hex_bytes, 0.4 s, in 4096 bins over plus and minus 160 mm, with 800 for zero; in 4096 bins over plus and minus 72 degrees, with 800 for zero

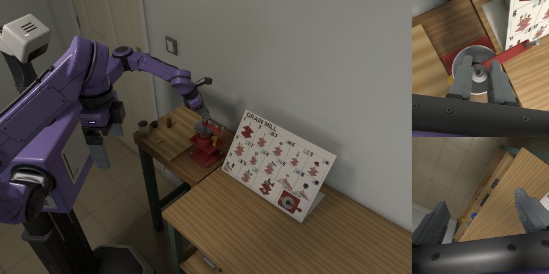R -216 484 526, 0 100 0, 7 0 100, 94. L -4 832 1107, 46 88 9, 18 0 -98, 25. Base. Camera 1085, 0 66 75, 100 1 0

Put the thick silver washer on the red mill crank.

8008008008008008000007D67F8850800800800D43800800800
